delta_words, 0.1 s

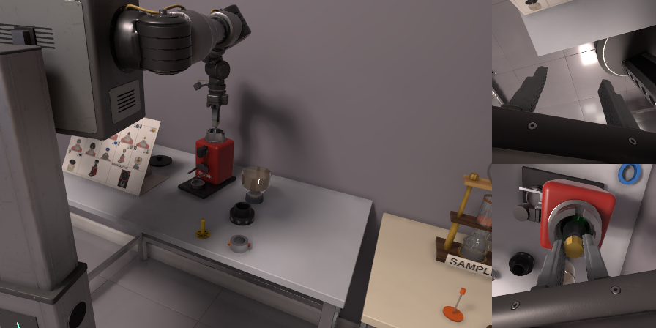R -93 437 1326, -1 100 0, 17 0 98, 23. L -663 357 1192, 0 100 0, 60 0 -80, 66. Base. Camera 703, 3 42 91, 100 -6 0

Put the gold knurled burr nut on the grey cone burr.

R down 6 close 23 L right 0 B500500500
